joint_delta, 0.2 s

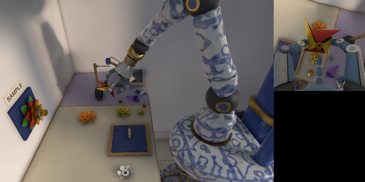R joints 23 18 -28 121 66 44 10, 463 -243 157, 58 13 -81, -22 -93 -30, 68, tips 0 -43 147, 38 21 146, -34 20 146. Torso joints 481. Base. Camera 413 467 660, -8 -80 -59, -100 10 0

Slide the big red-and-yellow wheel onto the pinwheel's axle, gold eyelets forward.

R507528446463464522551486t500503500i497496499m500500500 B500500500
